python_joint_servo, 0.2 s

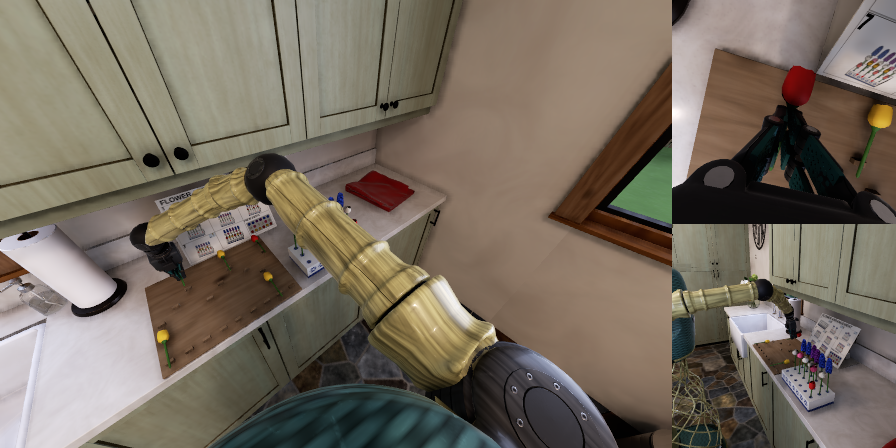R joints 100 -3 51 64 107 53 55, 900 178 80, 22 2 -98, 13 -99 0, 5. Torso joints 831. Base. Camera 122 -46 770, 65 -41 -64, -53 -85 0
arm.servo_j([1.739, -0.055, 0.897, 1.117, 1.863, 0.928, 0.966])
arm.gripper.move(0.005)
torso.move(0.831)
base.move(0.000, 0.000, 0.000)

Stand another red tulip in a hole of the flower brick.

arm.servo_j([1.770, -0.049, 0.877, 1.168, 1.821, 0.883, 1.028])
arm.gripper.move(0.000)
